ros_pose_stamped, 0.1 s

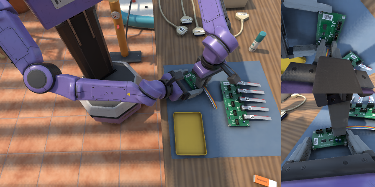R 571 163 823, 18 90 -41, 98 -19 0, 89. L 603 181 840, 0 -1 -100, 19 98 -1, 16. Camera 763 -191 1454, -39 24 -89, 62 78 -6
right_pose: {position: {x: 0.5711, y: 0.1634, z: 0.8225}, orientation: {x: -0.648, y: -0.532, z: -0.420, w: 0.346}}
right_gripper: {position: 0.0888}
left_pose: {position: {x: 0.6033, y: 0.1811, z: 0.8401}, orientation: {x: 0.094, y: 0.996, z: -0.005, w: 0.001}}
left_gripper: {position: 0.0158}

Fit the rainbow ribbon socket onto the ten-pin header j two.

right_pose: {position: {x: 0.5712, y: 0.1638, z: 0.8225}, orientation: {x: -0.648, y: -0.533, z: -0.420, w: 0.346}}
right_gripper: {position: 0.0791}
left_pose: {position: {x: 0.6035, y: 0.1813, z: 0.8299}, orientation: {x: 0.095, y: 0.995, z: -0.005, w: 0.001}}
left_gripper: {position: 0.0000}
